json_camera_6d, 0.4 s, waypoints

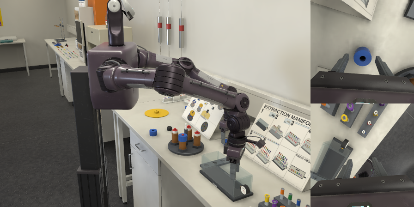R 307 267 1186, 2 95 32, -45 30 -84, 53. L 420 209 1765, 2 95 32, -82 20 -54, 72. Base. Camera 810, -2 -95 -32
{"right": {"position": [0.307, 0.267, 1.186], "rotation": [0.894, 0.126, -0.430, -0.448, 0.295, -0.844], "gripper": 0.053}, "left": {"position": [0.420, 0.209, 1.765], "rotation": [0.576, 0.246, -0.779, -0.817, 0.199, -0.541], "gripper": 0.072}, "base": [0.000, 0.000, 0.000]}

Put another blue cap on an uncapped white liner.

{"right": {"position": [0.307, 0.267, 1.186], "rotation": [0.888, 0.126, -0.442, -0.459, 0.297, -0.837], "gripper": 0.053}, "left": {"position": [0.420, 0.221, 1.767], "rotation": [0.575, 0.245, -0.780, -0.818, 0.200, -0.540], "gripper": 0.032}, "base": [0.000, 0.000, 0.000]}
